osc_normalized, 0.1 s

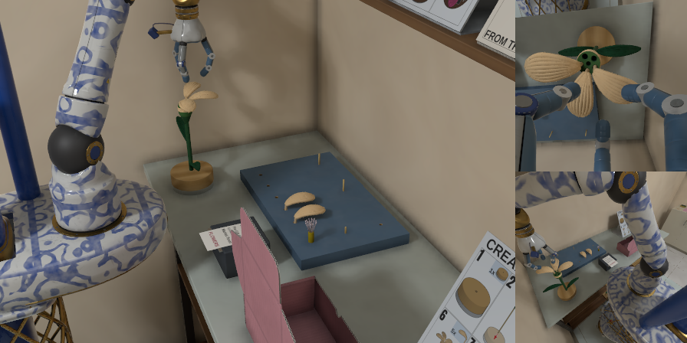R 397 360 325, -4 -3 -100, 59 81 -5, 49, tips 0 -34 147, 27 18 146, -26 18 146. Base. Camera 23 -1288 958, 27 83 -49, 94 -34 -4

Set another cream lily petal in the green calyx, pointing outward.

[0.136, -0.081, -0.002, 0.059, -0.072, -0.076, 0.28, 0.000, 0.000, 0.000, 0.000, 0.000, 0.000, -0.009, 0.001, 0.003, 0.000, 0.000, 0.000]
